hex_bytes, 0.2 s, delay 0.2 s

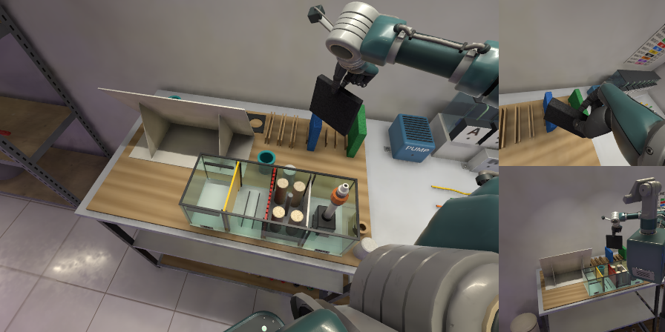R 236 407 544, -10 99 14, 80 -1 60, 6, tips 16 31 124, 16 61 125, 6 44 63, -10 43 56, -22 42 51. Base. Head -28 54. Camera 706, 0 81 58, 100 0 0

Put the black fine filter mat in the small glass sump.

7FE7137E98497FA63CFFF800800800800800800800800800800800800800800800800800800800800
